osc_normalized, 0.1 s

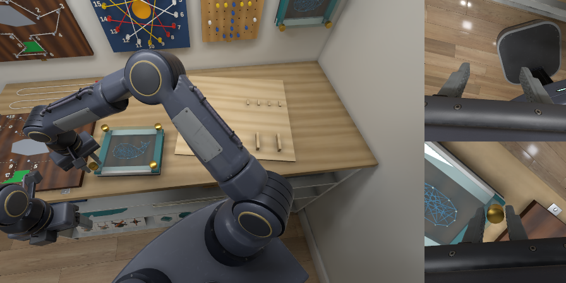R 493 108 73, 0 0 -100, -21 98 0, 29. L 311 201 121, 0 0 -100, -35 -94 0, 72. Base. Head -36 58. Camera 28 -39 689, 43 -31 -85, -59 -81 0

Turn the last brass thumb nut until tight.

[0.000, 0.000, 0.000, -0.001, 0.001, -0.012, 0.47, 0.000, 0.000, 0.000, 0.000, 0.000, 0.000, -0.32, 0.000, 0.000, 0.000, 0.000, 0.000]
